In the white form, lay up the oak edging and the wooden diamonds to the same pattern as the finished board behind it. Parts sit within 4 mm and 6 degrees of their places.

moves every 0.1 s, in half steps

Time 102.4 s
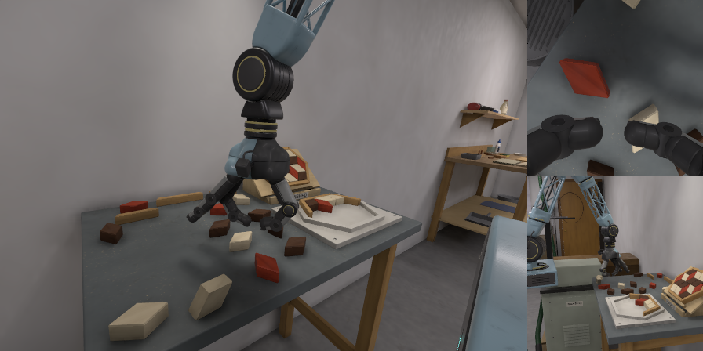C514 R498549362500600500404500530018t500477657i530621660m500518659r470624658e550382329

R502500500500500500500t500502499m500497499r500498502
R499500496500502500500t500501499i500502498m500499499r500497502
R494500490500506500500t500496500i500503497m500505500r500499501
R490502481500512500500t500491501m500512501r500502498
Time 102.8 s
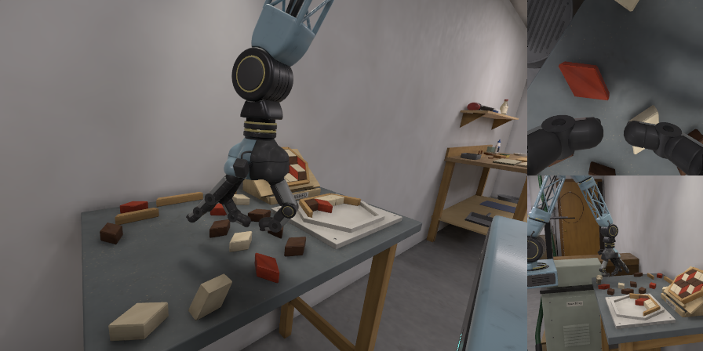C514 R497549361500600500406500533020t500476657i530621660m500520659r470623659e550382329

R483504467500520500500t500490502i500505496m500513502r500503497
R477504451500530500500m500509501
R467506439500538500500i500503497r500504496
R463508430500544500500t500498500r500503497
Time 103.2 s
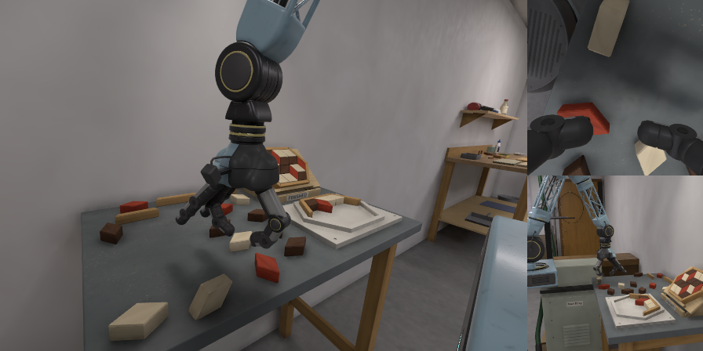C514 R492550352500600500414500551039t500468658i530625657m500530660r470620661e545381324

R462512425500546500500r500503497
R464512428500544502500r500503497
R470514437500540502500r500503497
R477514451500532500500r500503497
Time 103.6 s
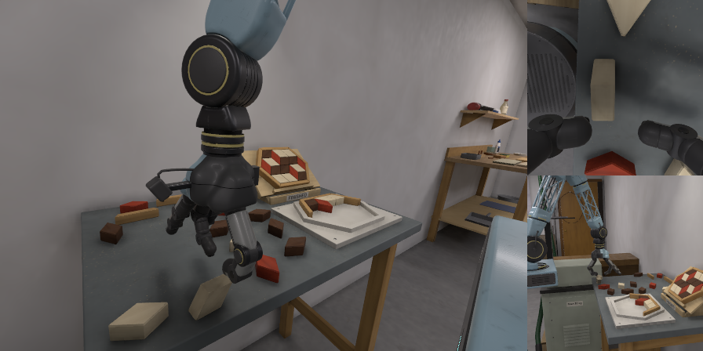C514 R484553335500600500438500579040t500467658i530625657m500531660r470619662e538382316

R483512467500520500500
R490506481500512502500r500506494
R496502491r500507494
hold
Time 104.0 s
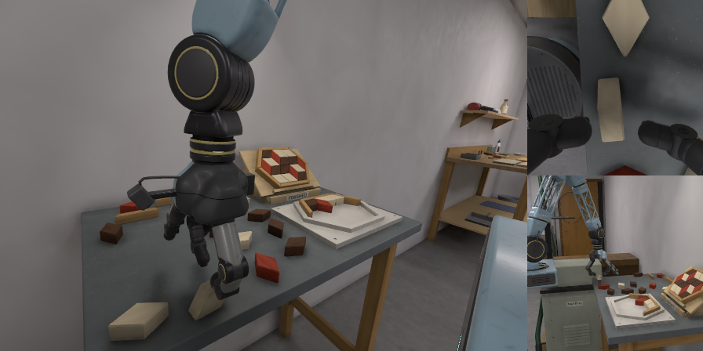C514 R482555331500600500445499583040t500467658i530625657m500531660r470621661e534383313

Rr500504497
Rr500503497
R502498500
R500490500
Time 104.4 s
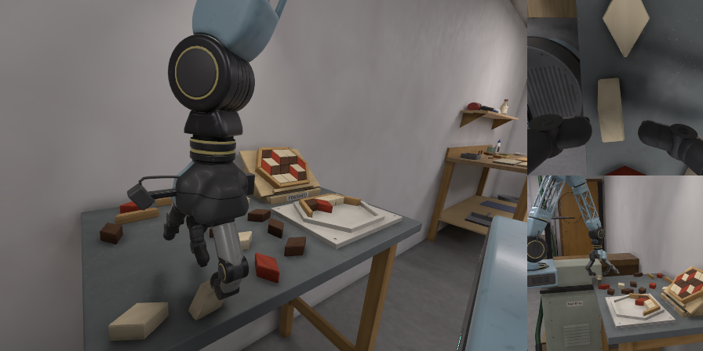C514 R482555331500600500445500583040t500467658i530625657m500531660r470624657e534383314

R502484499500502500500
R510484492500508498500
R515488489500516498500
R511492490502532499500
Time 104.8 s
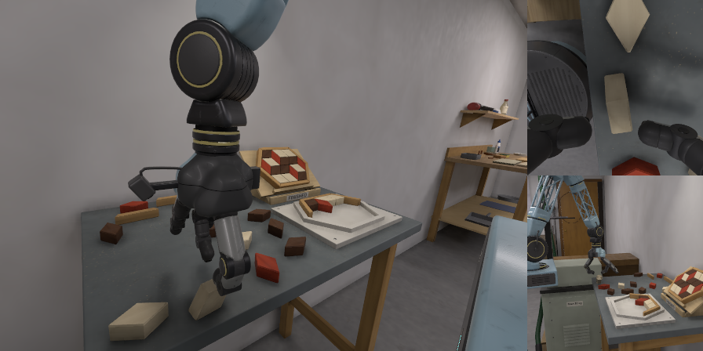C514 R484551330500600501453499588040t500467658i530625657m500531660r470625656e538381311

R508498494502546499500
R508502494503554497500
R508500494505558497500
R508500492507560498500
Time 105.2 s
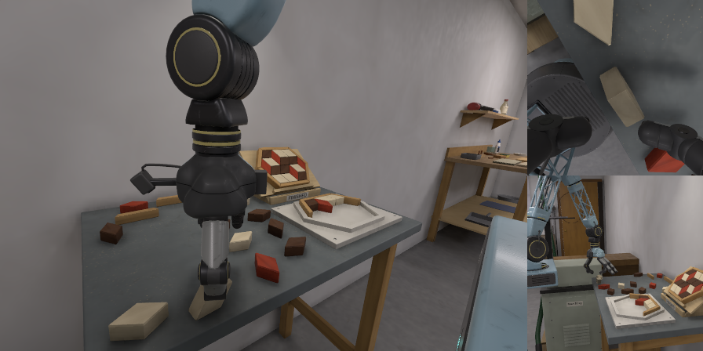C514 R486551329503600503487498599040t500467658i530625657m500531660r470625656e537381305

R508500492507560498500
R508500494506560499500
R508500494506560499500
R508500492506560499500
